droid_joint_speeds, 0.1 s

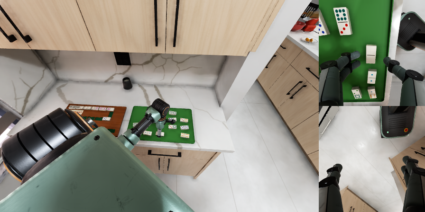R joints -34 6 141 -1 -106 -84, 230 -277 117, 0 -9 -100, 5 99 -9, 126, tips 0 -75 146, 12 74 147, -12 74 147. L joints 2 13 99 14 -100 33, 429 302 57, 0 0 -100, -85 -52 0, 50, tips 0 34 146, 12 -33 146, -12 -33 147. Torso joints 945. Base. Head 40 50. Camera 115 40 783, 49 42 -76, 64 -77 -1

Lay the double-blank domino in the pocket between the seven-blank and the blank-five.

[0.01, 0.17, -0.02, 0.16, 0.00, 0.14, 0.00, 0.000, 0.000, 0.000, 0.000, 0.000, 0.000, 0.000, 0.000, 0.000, 0.02, -0.05, 0.00, -0.07, -0.03, -0.01, 0.60, 0.000, 0.000, 0.000, 0.000, 0.000, 0.000, 0.000, 0.000, 0.000, 0.000, -0.003, 0.009, 0.00, 0.00, 0.00]
